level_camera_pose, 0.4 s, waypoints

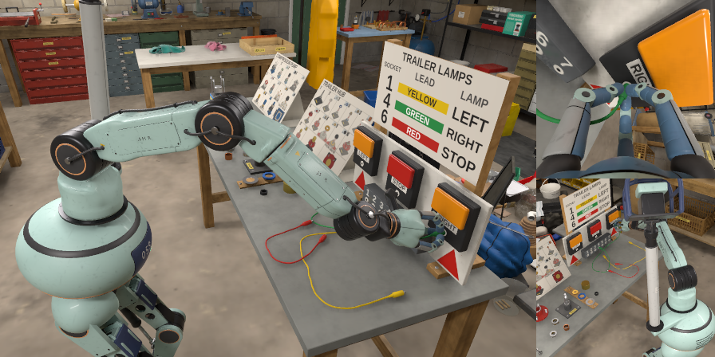R 412 582 748, 88 36 31, 46 -47 -76, 6, tips 0 -12 146, 7 4 145, -11 7 147. Base. Camera 1545, 0 50 87, 100 -1 0
R603646437588536531546453424006t500500500i500500500m500500500 B500500500

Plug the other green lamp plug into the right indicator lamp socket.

R603646437588536531546453424005t500498500i502501500m499501500
